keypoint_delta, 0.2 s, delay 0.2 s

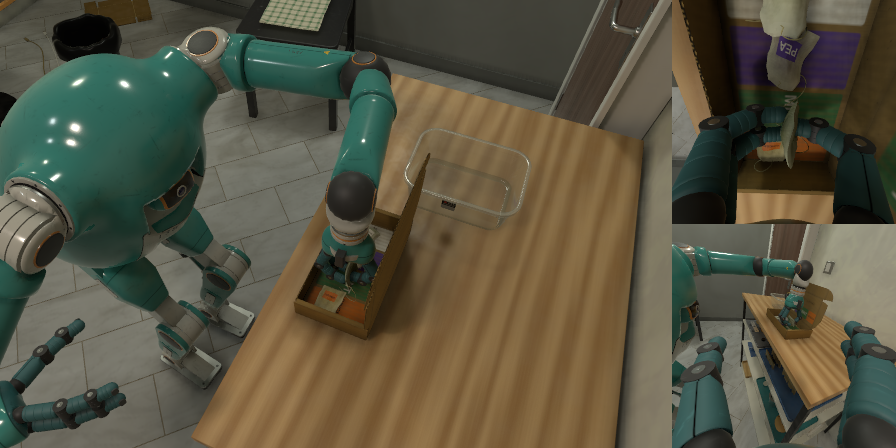R -316 643 234, 77 7 64, 63 -28 -73, 126, tips 0 -75 146, 12 74 147, -12 74 147. L 24 799 448, 0 100 0, 92 0 -39, 0, tips 0 11 129, 12 -5 130, -12 -4 131. Base. Camera 818, 0 82 58, 100 -1 0

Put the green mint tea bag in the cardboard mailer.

R500500500 L501504500519500491481500507t500508501i500486500m500485500 B500500500
